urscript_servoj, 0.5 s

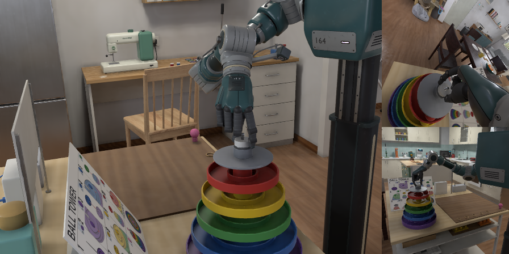R joints 55 17 -53 98 44 -81 20, 562 83 295, -1 1 -100, 77 64 0, 7, tips -4 31 124, 32 61 125, 6 45 69, -10 42 63, -21 40 57. Torso joints 793. Base. Camera 1191 637 616, -62 -71 -33, -74 67 -5
servoj([0.9584, 0.2905, -0.9254, 1.7062, 0.7602, -1.4082, 0.3562])
rq_move(236)
set_thumb([-0.004, 0.031, 0.124])
set_index([0.032, 0.061, 0.125])
set_middle([0.006, 0.045, 0.069])
set_ring([-0.010, 0.042, 0.063])
set_little([-0.021, 0.040, 0.057])
set_torso([0.793])
set_base([0.000, 0.000, 0.0000])

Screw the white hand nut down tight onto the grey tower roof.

servoj([0.9587, 0.2895, -0.9258, 1.7053, 0.7598, -1.4073, 0.3563])
rq_move(255)
set_thumb([0.011, 0.038, 0.122])
set_index([0.023, 0.056, 0.122])
set_middle([0.006, 0.045, 0.068])
set_ring([-0.010, 0.042, 0.062])
set_little([-0.022, 0.040, 0.057])
